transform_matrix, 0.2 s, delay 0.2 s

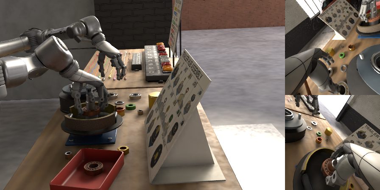R 592 4 98, 0 0 -100, 86 51 0, 56, tips 13 14 134, 26 87 136, 7 86 136, -11 44 71. L 626 369 115, 0 0 -100, -87 50 0, 75, tips 11 -5 134, 26 -97 136, 7 -97 136, -11 -43 71. Base. Camera 789 -1104 487, -2 95 -30, 100 1 -4
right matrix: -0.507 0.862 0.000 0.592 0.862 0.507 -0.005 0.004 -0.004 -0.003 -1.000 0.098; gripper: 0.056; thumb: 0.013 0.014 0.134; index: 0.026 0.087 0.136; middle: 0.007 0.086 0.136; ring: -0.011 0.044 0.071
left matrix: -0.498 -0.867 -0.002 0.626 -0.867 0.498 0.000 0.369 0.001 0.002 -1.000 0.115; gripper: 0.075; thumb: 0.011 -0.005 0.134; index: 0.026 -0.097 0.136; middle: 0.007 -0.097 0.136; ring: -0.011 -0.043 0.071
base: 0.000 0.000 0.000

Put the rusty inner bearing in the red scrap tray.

right matrix: -0.507 0.862 -0.002 0.592 0.862 0.507 -0.005 0.004 -0.003 -0.004 -1.000 0.098; gripper: 0.039; thumb: 0.014 0.040 0.129; index: 0.025 0.075 0.134; middle: 0.007 0.075 0.132; ring: -0.011 0.044 0.067
left matrix: -0.497 -0.868 -0.004 0.616 -0.868 0.497 0.000 0.412 0.002 0.003 -1.000 0.079; thumb: 0.012 -0.006 0.134; middle: 0.007 -0.096 0.136; ring: -0.011 -0.044 0.071
